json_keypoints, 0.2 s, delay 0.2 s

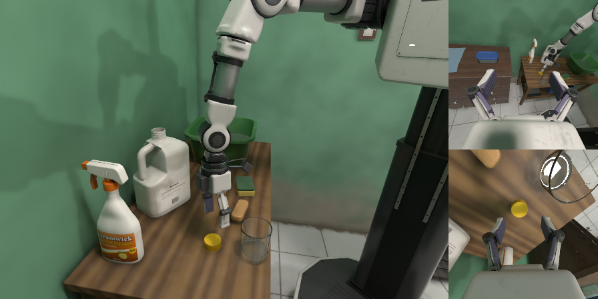R 557 -250 101, 1 8 -100, 6 99 8, 68. L 545 279 524, 51 -81 -27, -82 -56 14, 96. Camera 849 184 517, -53 -74 -40, -82 58 2
{"right": {"points": [555.9, -259.7, 220.3, 554.6, -293.6, 97.1, 560.0, -206.4, 104.2]}, "left": {"points": [483.8, 377.1, 556.9, 498.0, 246.9, 532.1, 592.6, 312.0, 515.8]}}

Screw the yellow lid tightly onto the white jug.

{"right": {"points": [564.7, -253.7, 193.6, 572.6, -297.0, 73.6, 557.4, -210.6, 73.6]}, "left": {"points": [483.7, 377.1, 556.9, 497.9, 246.9, 532.1, 592.5, 312.0, 515.9]}}
